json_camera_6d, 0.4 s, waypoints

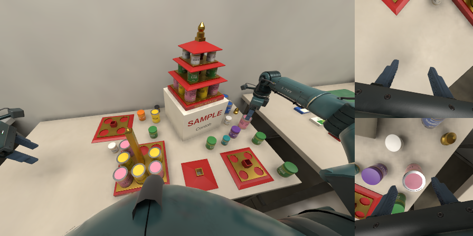R 404 -24 664, 0 72 69, 57 -57 59, 72. L -516 123 420, 13 63 76, 64 53 -55, 63. Base. Head -10 44. Camera 1292, 0 -72 -69
{"right": {"position": [0.404, -0.024, 0.664], "rotation": [-0.822, -0.395, 0.410, 0.570, -0.570, 0.592], "gripper": 0.072}, "left": {"position": [-0.516, 0.123, 0.420], "rotation": [0.753, -0.566, 0.335, 0.644, 0.530, -0.552], "gripper": 0.063}, "base": [0.000, 0.000, 0.000], "head": [-0.173, 0.767]}

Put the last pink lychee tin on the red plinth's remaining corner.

{"right": {"position": [0.403, 0.006, 0.693], "rotation": [-0.822, -0.395, 0.410, 0.570, -0.570, 0.592], "gripper": 0.072}, "left": {"position": [-0.516, 0.124, 0.420], "rotation": [0.755, -0.564, 0.333, 0.641, 0.532, -0.553], "gripper": 0.063}, "base": [0.000, 0.000, 0.000], "head": [-0.172, 0.767]}
